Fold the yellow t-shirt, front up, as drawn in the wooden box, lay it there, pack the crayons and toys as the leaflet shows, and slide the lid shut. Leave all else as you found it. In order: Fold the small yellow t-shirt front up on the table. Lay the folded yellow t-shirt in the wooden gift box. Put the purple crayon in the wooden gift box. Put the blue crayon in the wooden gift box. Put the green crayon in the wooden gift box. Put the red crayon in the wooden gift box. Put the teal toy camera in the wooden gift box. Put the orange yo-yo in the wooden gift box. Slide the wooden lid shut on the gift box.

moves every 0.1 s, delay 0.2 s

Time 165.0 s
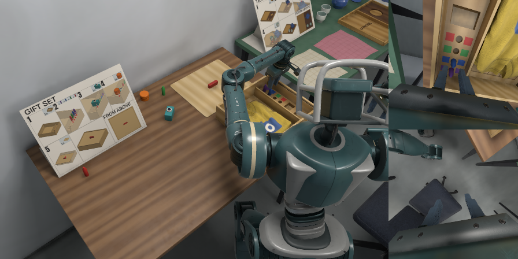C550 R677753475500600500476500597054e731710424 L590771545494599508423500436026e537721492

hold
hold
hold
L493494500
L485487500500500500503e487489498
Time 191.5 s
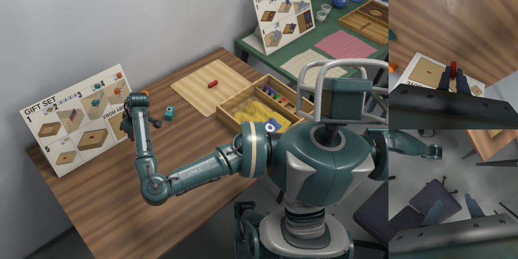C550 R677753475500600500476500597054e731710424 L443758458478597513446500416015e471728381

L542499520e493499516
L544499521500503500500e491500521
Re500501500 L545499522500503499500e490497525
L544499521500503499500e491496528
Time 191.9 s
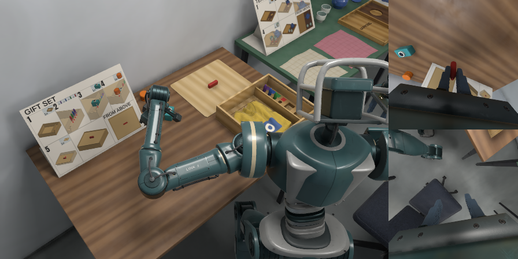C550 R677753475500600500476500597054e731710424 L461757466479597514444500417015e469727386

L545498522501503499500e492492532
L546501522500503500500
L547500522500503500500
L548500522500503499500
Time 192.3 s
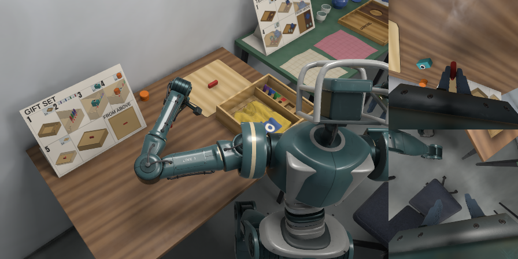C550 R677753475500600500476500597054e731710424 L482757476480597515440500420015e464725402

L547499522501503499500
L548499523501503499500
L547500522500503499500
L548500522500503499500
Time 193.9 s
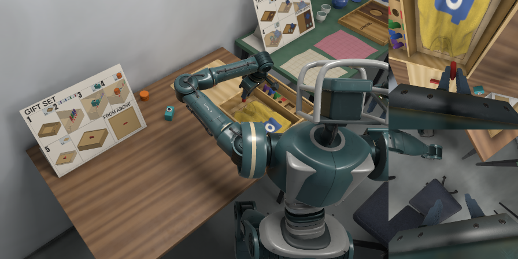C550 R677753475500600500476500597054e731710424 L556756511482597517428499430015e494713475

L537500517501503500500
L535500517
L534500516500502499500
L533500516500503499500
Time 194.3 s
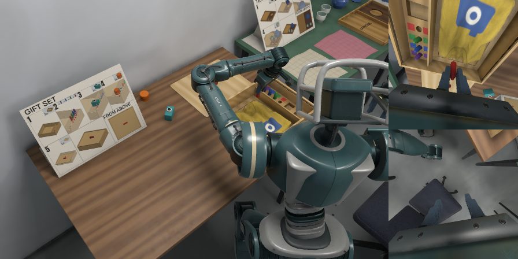C550 R677753475500600500476500597054e731710424 L573756519483597518426500433015e512710485

L532500515
L530500514500502500500
L529502513
L529507514e531501505
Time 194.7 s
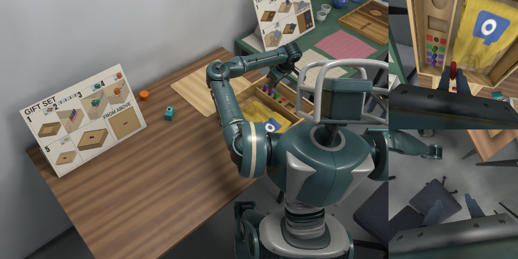C550 R677753475500600500476500597054e731710424 L585756525484597519424500435015e522710488

L529512514501501500500e532502504
L525516512
L518517508
L510511504
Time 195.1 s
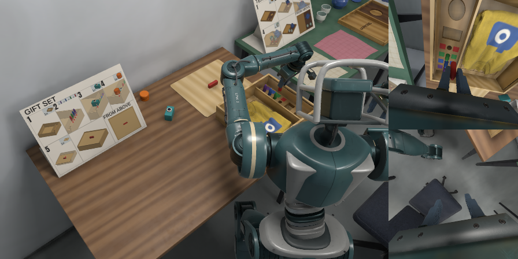C550 R677753475500600500476500597054e731710424 L598760531484597519423500436015e538711491

hold
L500500500
hold
hold
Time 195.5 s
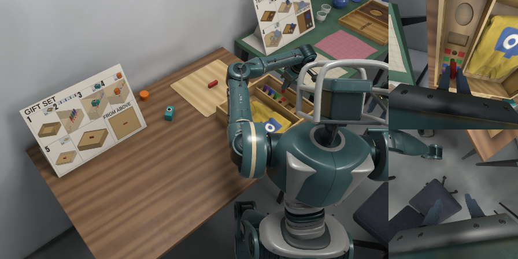C550 R677753475500600500476500597054e731710424 L601763532484597519423500436015e541713491

hold
L500509500
L500517500
L500523500
L500523500
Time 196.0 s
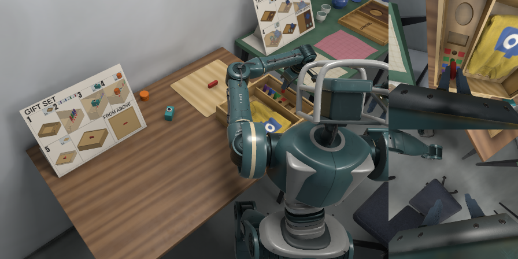C550 R677753475500600500476500597054e731710424 L601764532484597519423500436015e541713491

L500525500
L500522500
L500514499
L500505500
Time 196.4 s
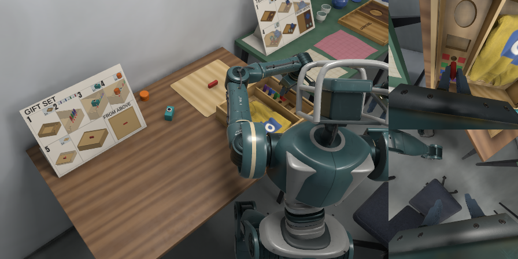C550 R677753475500600500476500597054e731710424 L601774532484597519423500436015e541719492

hold
hold
hold
L501501500
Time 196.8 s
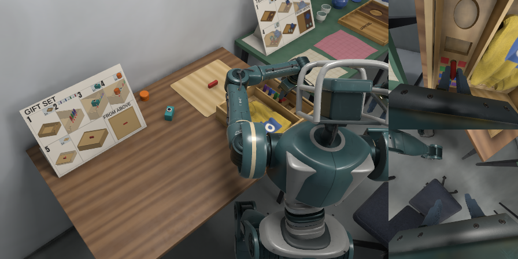C550 R677753475500600500476500597054e731710424 L601777532484597519423500436015e541721492

L501503500
hold
L500503500
L500503500
L500504500
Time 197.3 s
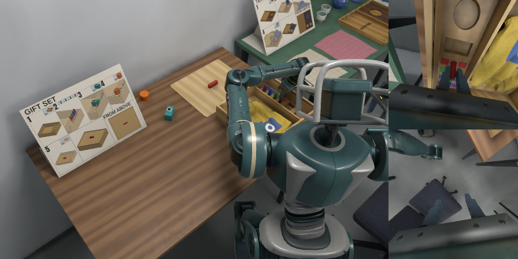C550 R677753475500600500476500597054e731710424 L601778532484597519423500436015e541721492

L500505500
L500506500
L500506500
L500505500e501500500
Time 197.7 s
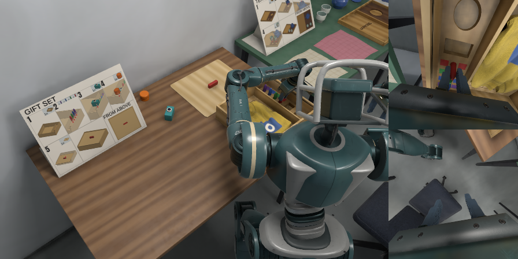C550 R677753475500600500476500597054e731710424 L601780532484597519423500436015e541722492

L500506500e500499500
L500505500
L500504500
hold
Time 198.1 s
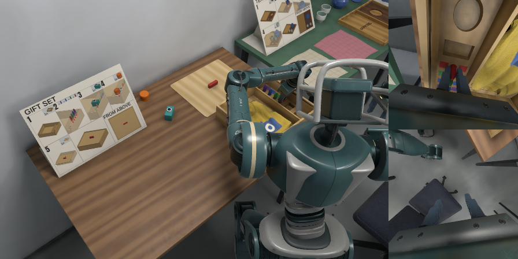C550 R677753475500600500476500597054e731710424 L601783532484597519423500436015e541723492

hold
L500500500500500500511
hold
hold
hold
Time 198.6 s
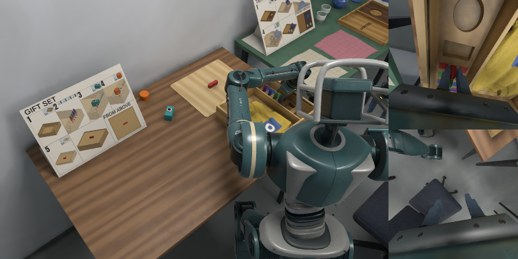C550 R677753475500600500476500597054e731710424 L601783532484597519423500436023e541723492

hold
hold
hold
L500490500
L500479500
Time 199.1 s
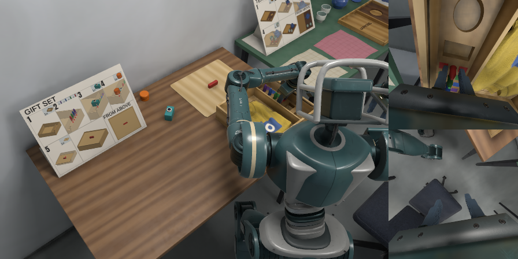C550 R677753475500600500476500597054e731710424 L601783532484597519423500436026e541723492

L500469500
L500467500
L500469500
L500475500
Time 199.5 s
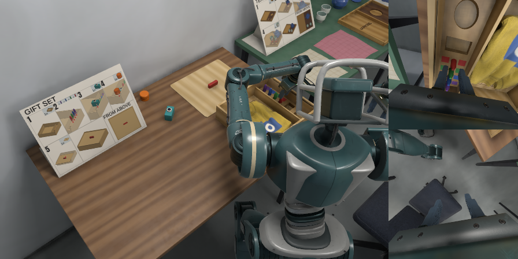C550 R677753475500600500476500597054e731710424 L601774532484597519423500436026e541720492

L500485500
hold
hold
hold
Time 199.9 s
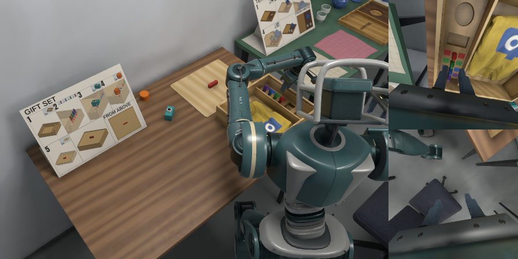C550 R677753475500600500476500597054e731710424 L601765532484597519423500436026e541715491

L493493499
L486487499500500500503e486490498
L480483498
L478484497500500500505
L476488497499502500500
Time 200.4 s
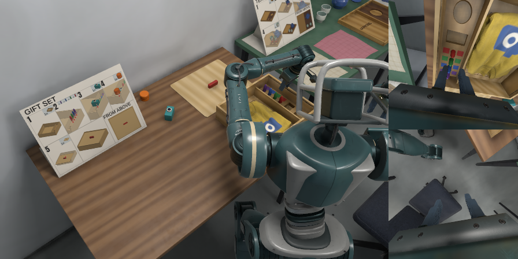C550 R677753475500600500476500597054e731710424 L598763532484597519423500436027e538713491

L474494497498504500500
L470499496498506500500
L467500495498508499503
L465501495497510499500
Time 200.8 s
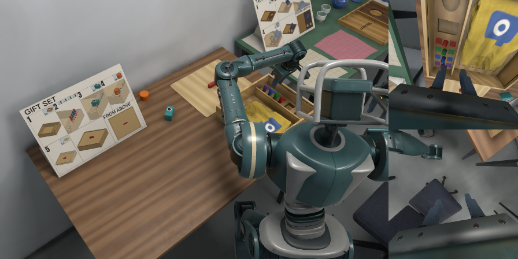C550 R677753475500600500476500597054e731710424 L589758530485597519421500439032e528711490

L463501495497510499503e464501488
L460501494497510500500e463500485
L457500493497511500500
L456501493496512500500
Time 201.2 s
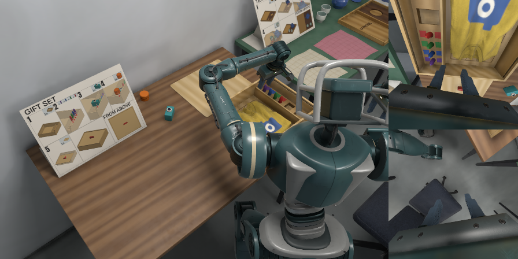C550 R677753475500600500476500597054e731710424 L574758528489598517414499449038e514712486

L454502493496512499505
L452502492496511499500
L451502492497511500500
L451502492497512500500e469502472
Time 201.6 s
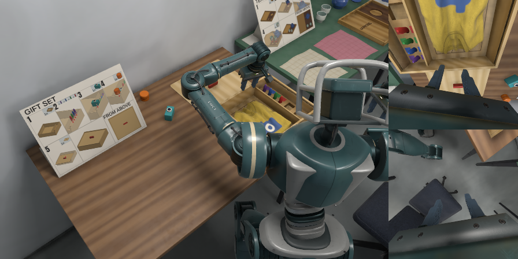C550 R677753475500600500476500597054e731710424 L556758525492599514406498465043e497714478

L450503492496512500504
L450502493496512499500
L451503492496512499503
L452503492496512500500
